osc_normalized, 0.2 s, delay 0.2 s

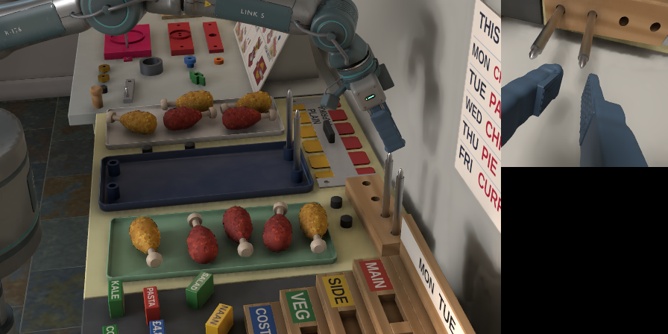R 779 -451 204, 42 -15 -89, 34 94 0, 25. Camera 77 -1534 912, 31 80 -52, 93 -38 -2

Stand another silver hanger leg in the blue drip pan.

[-0.004, 0.000, -0.177, 0.000, 0.000, 0.000, 0.45]
